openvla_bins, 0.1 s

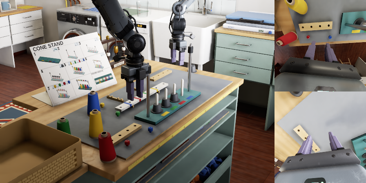R 220 -165 2104, 1 93 37, 55 30 -78, 56. L -8 15 1451, 1 93 38, 77 -25 59, 33. Base. Camera 742, -1 -93 -37

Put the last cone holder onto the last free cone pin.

139 126 143 128 132 130 152 128 128 128 128 128 128 90 128 128 128
